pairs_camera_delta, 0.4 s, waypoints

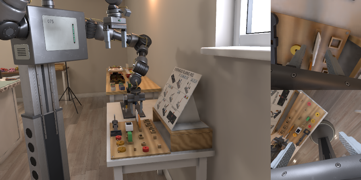R -86 -203 1028, 4 98 20, -54 19 -82, 110. L 8 138 1464, 5 98 21, 99 -7 11, 48. Base. Camera 512, -4 -98 -20

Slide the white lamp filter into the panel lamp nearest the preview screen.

R: position x=+0 y=+0 z=+0 | L: position x=+0 y=+0 z=+0 grip=-40 | base forward=+0 left=+0 turn_left=+0.0
